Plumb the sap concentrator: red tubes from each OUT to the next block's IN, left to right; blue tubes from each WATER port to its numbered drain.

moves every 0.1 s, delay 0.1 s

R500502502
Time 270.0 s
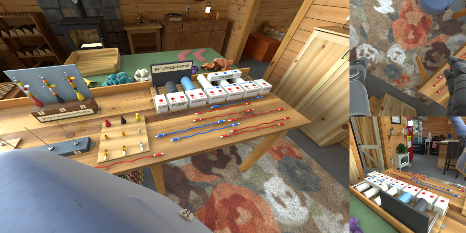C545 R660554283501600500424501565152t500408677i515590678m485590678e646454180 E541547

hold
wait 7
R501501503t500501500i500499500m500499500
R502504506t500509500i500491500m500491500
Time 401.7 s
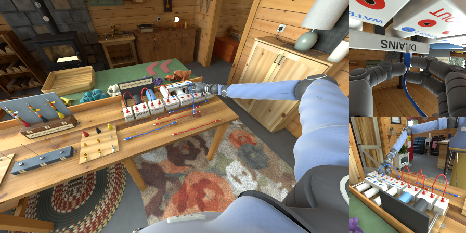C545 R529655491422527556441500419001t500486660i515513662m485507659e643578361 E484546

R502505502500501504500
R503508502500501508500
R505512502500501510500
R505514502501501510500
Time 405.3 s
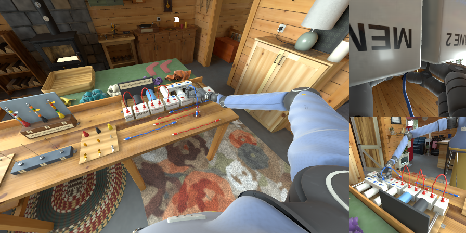C545 R531665491420515558441492420003t500486660i515513662m485509659e638592360 E484546

R504499499t500488501i500510499m500514502
R507500496t500493500i500508500m500510501
R513500492i500503500m500503500
R519500488t500501499
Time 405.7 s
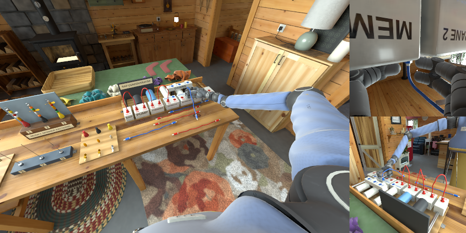C545 R532664489420514558440492420026t500475659i515523660m485524660e640591359 E484546

R529500481m500498500
R538499475499500500500e534481475
R539500468497501498500e539474470
R534501464496502495500e540470467
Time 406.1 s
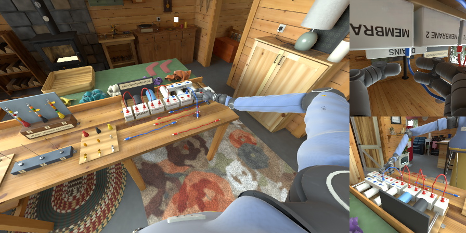C545 R545663480421516559440492421024t500476659i515523660m485522660e650587352 E484546

R524502458492504491500
R512501454488507486500
R499501449484510481500
R491503446481511477500
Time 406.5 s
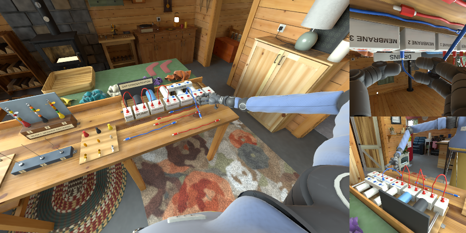C545 R553663461430535562431492428024t500476659i515523660m485522660e665575338 E484546

R487504448480511476500
R487506454480511477500e497475508
R489507466484509481500e488478519
R492508479488507486500e485485521
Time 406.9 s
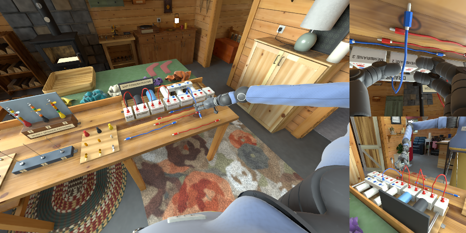C545 R549664440457569558419498442024t500476659i515523660m485522660e670565336 E484546

R496509491492504491500
R497508499495502495500
hold
hold
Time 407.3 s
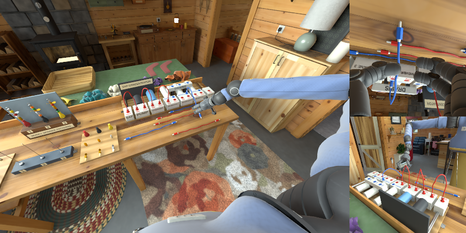C545 R547667435468578553416502446024t500476659i515523660m485522660e665561342 E484546

hold
hold
hold
hold
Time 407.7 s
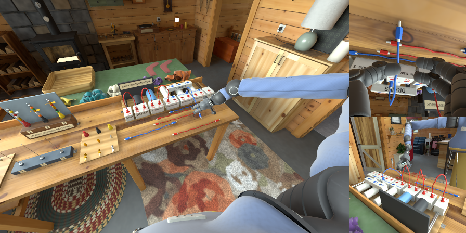C545 R546667434468579553416502446024t500476659i515523660m485522660e664561342 E484546

R503509502
R507516503499500500500
R512526503
R514531504499501500500
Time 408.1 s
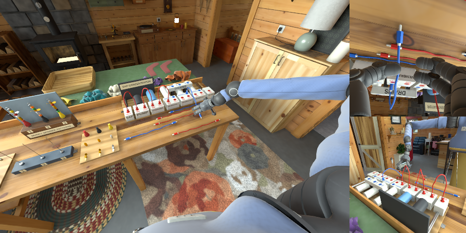C545 R548670435468579552416502446024t500476659i515523660m485522660e664562343 E484546

R513531505
R507525506499500500500
R502519506e498501502
R498514506t500504500i500496500m500496500e496499504
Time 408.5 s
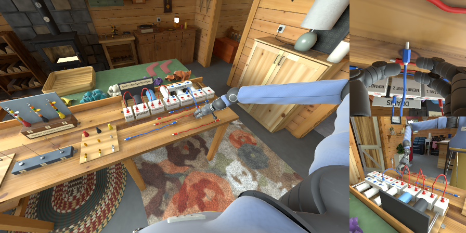C545 R552682436469580551415501447024t500476659i515523660m485522660e663566343 E484546

R498510505i500495500m500495500e498499502
R498507504t500504500m500495500e499498501
Rt500503500i500495500m500495500
Rt500503500i500495500m500495500
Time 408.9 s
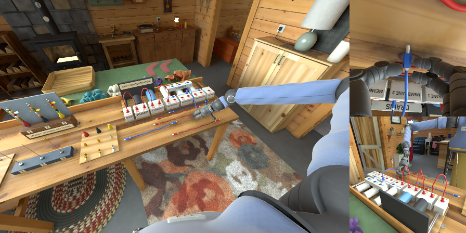C545 R551685438469580551415501447015t500480659i515519660m485518660e661567345 E484546

Rt500503500i500495500m500495500
Rt500504500i500495500m500495500
Rt500499500i500501500m500495500
Ri500501500m500494500
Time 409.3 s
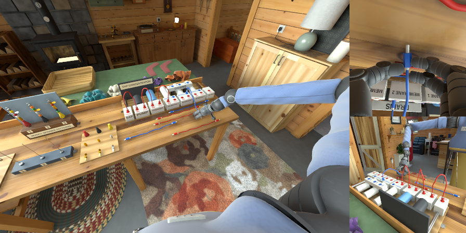C545 R551684438469580551415501447008t500483659i515515661m485513661e661567346 E484546

Rm500494499
Rm500494499
Rm500494499
Rt500505498i500497499m500497498
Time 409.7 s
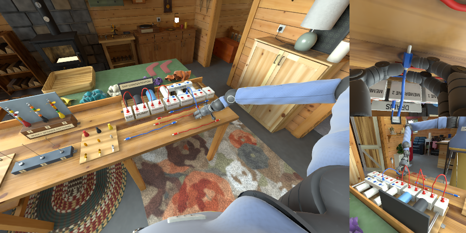C545 R551685438469580551415501447008t500480659i515516660m485507661e661567346 E484546

Rt500506498i500496499m500498498
Rt500506497i500495498m500498497
Rt500504498i500496498m500498498
Rm500498499
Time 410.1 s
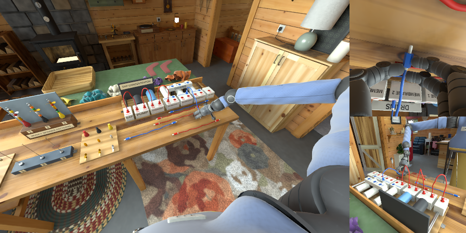C545 R551685438469580551415501447005t500483658i515515660m485506660e661567346 E484546

R501500502
R500497503
R496491506501501501500
R491485510503501502500i500497499
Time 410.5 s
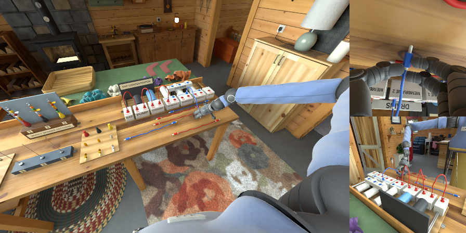C545 R551683438469580551415501447005t500483659i515515660m485506660e661566346 E484546

R485479515506501503500
R480475521509501504500
R473470527513501506500e498497503
R467467533516501508500e494501506
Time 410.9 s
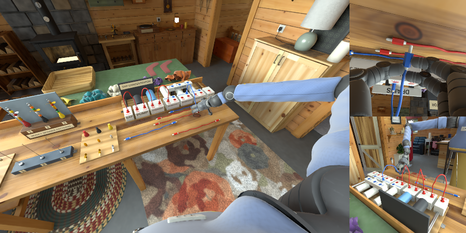C545 R544672446466572560414503449005t500483658i515515660m485506660e660566346 E484546

R463466535518501508500e490504510
R463466536518501509500e488505512
R465468535518501509500
R466470533517501508500
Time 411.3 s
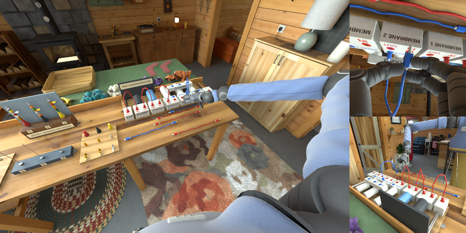C545 R528656461460551576413505451005t500483658i515515660m485506660e655568352 E484546

R468475533515502507500
R470480536512501506500e477507519
R472488539509501505500e472506522
R473494542507501503500e470506522
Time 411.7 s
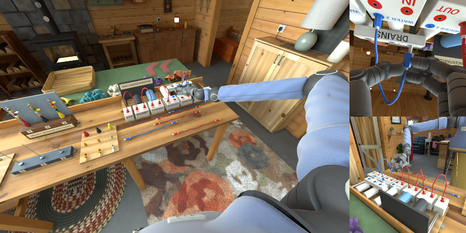C545 R515644475458533585412507453005t500483658i515515660m485506660e646573360 E484546

R475502544504500502500e468506522
R478506545t500504498i500496498m500497498e467504522
R480508542e470502519
R482507538t500505498m500496498e473501516
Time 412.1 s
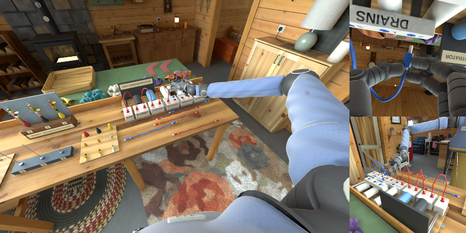C545 R505644494457527586411506454005t500483658i515515660m485506660e632576370 E484546

R486505531i500495498e477500513
R489504524t500506498e483498509
R493504516i500494497m500495497e489497506
R496503510t500506497i500493497
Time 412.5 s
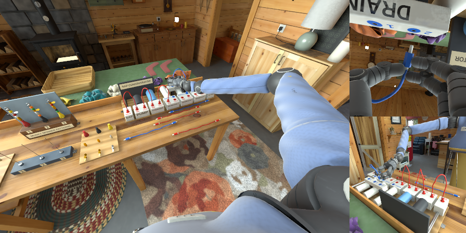C545 R499645505457527586411506454004t500484658i515515661m485506660e621578375 E484546

Rt500507497m500494497
R500503502i500492496
Rt500508496m500493496
Ri500491496
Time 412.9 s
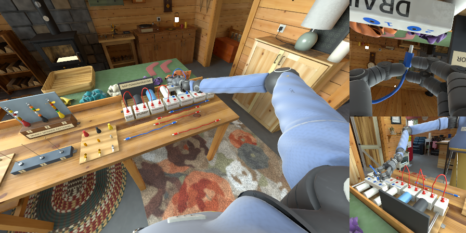C545 R498645507457527586411506454003t500484658i515515661m485506660e618578377 E484546

Rt500509495i500491495m500492495
Ri500490495
R501503502t500510495m500491495
hold
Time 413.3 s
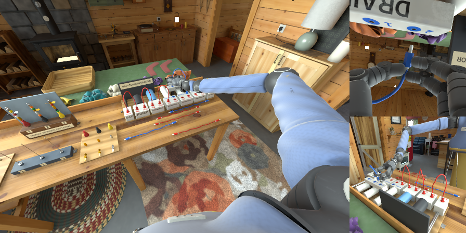C545 R498645507457527586411506454003t500485658i515515661m485506660e618578377 E484546

R501503502t500511494i500489494
Rm500490494
Ri500488494
Rt500512493
R501504500502500499500m500490494
R500506498505499499500t500513493i500487493m500489494
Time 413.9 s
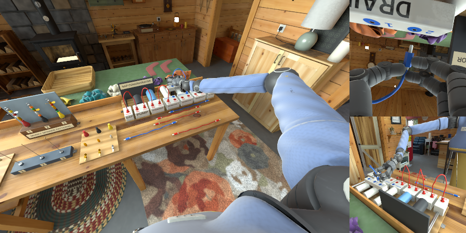C545 R498646507457527586411506454003t500485658i515515661m485505660e618578377 E484546

R500510496507499499500t500513492m500489493
R501512496509499498500t500514492i500486493m500488493
R501513497507499498500i500486492
R500514499t500515491
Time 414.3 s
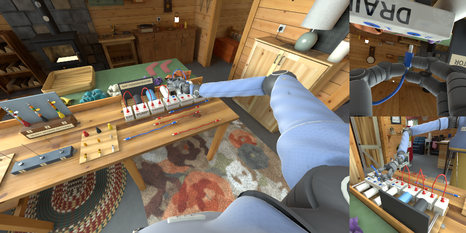C545 R498648505457520588412513454002t500485658i515515661m485505660e618582376 E484546

R500512501502500501500i500485492m500487492
R501510502501500501500t500516491
R502510502t500516490i500484491m500486491
R501507501t500517490
